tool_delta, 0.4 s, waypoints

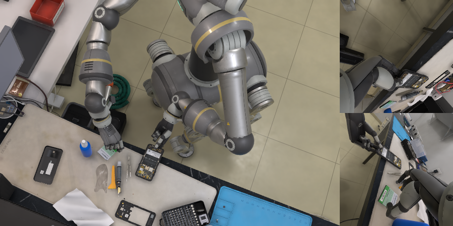R -111 1757 600, -14 98 -14, 69 0 -72, 39, tips 12 4 97, 13 75 98, 5 37 62, -8 34 55, -18 33 50. L 53 1796 601, -55 -4 -83, 2 -100 3, 1, tips 13 -32 104, 20 -45 105, 5 -45 105, -9 -36 47, -18 -35 43. Camera 1802, 5 92 38, 100 -6 0

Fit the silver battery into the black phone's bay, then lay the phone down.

R497500541501505500499t500500500i500500500m500500500r500500500l500500500 L500500500500500500499t507462474i494523486m498519488r500500500l501501501
